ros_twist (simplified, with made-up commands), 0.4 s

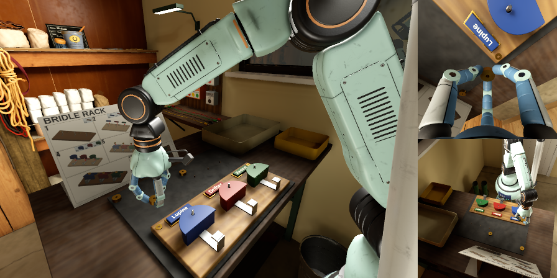R 358 301 101, 1 0 -100, -48 88 0, 22, tips 0 -17 146, 16 10 146, -18 10 146. Base. Camera -48 410 446, 75 -52 -41, -56 -83 0

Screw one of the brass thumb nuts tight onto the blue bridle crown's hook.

twist: {linear: {x: -0.091, y: -0.080, z: 0.044}, angular: {x: -0.01, y: 0.01, z: 1.97}}
gripper: {position: 0.007}
thumb: {thumb_x: 0.000, thumb_y: 0.003, thumb_z: 0.000}
index: {index_x: -0.003, index_y: 0.000, index_z: -0.003}
middle: {middle_x: 0.003, middle_y: -0.003, middle_z: 0.000}
cmd_vel: {linear: {x: 0.000, y: 0.000}, angular: {z: 0.000}}
